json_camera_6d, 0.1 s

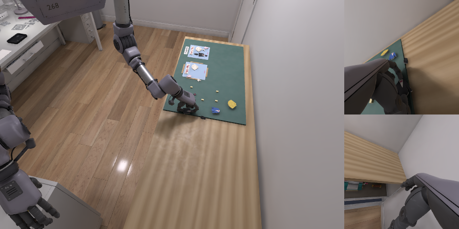R -378 258 563, -3 61 79, 65 61 -45, 96, tips 15 -12 123, 26 105 124, 5 106 125, -16 106 122, -40 102 103. L 83 -19 1058, -2 61 79, -100 2 -5, 24, tips 15 -19 109, 23 -73 110, 5 -43 68, -11 -40 60, -27 -38 54. Base. Camera 1654, 3 -61 -79
{"right": {"position": [-0.378, 0.258, 0.563], "rotation": [0.759, -0.501, 0.417, 0.651, 0.612, -0.449], "gripper": 0.096, "thumb": [0.015, -0.012, 0.123], "index": [0.026, 0.105, 0.124], "middle": [0.005, 0.106, 0.125], "ring": [-0.016, 0.106, 0.122], "little": [-0.040, 0.102, 0.103]}, "left": {"position": [0.083, -0.019, 1.058], "rotation": [0.043, 0.793, -0.608, -0.999, 0.019, -0.045], "gripper": 0.024, "thumb": [0.015, -0.019, 0.109], "index": [0.023, -0.073, 0.110], "middle": [0.005, -0.043, 0.068], "ring": [-0.011, -0.040, 0.060], "little": [-0.027, -0.038, 0.054]}, "base": [0.000, 0.000, 0.000]}

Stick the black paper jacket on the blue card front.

{"right": {"position": [-0.378, 0.258, 0.563], "rotation": [0.759, -0.501, 0.417, 0.651, 0.612, -0.449], "gripper": 0.096, "thumb": [0.015, -0.012, 0.123], "index": [0.026, 0.105, 0.124], "middle": [0.005, 0.106, 0.125], "ring": [-0.016, 0.106, 0.122], "little": [-0.040, 0.102, 0.103]}, "left": {"position": [0.085, -0.030, 1.050], "rotation": [0.042, 0.793, -0.608, -0.999, 0.019, -0.045], "gripper": 0.009, "thumb": [0.016, -0.023, 0.108], "index": [0.022, -0.068, 0.108], "middle": [0.005, -0.043, 0.065], "ring": [-0.011, -0.041, 0.058], "little": [-0.027, -0.039, 0.053]}, "base": [0.000, 0.000, 0.000]}
